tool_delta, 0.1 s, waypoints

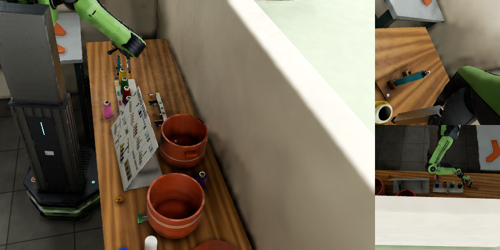R -250 1125 1746, 42 88 21, -43 -1 91, 4, tips 15 33 124, 16 60 126, 6 45 63, -10 42 56. Camera 1316, 6 69 72, 100 -9 0

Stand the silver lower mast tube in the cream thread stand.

R489452505504500509496t502512497i502488496m500500500r500501499
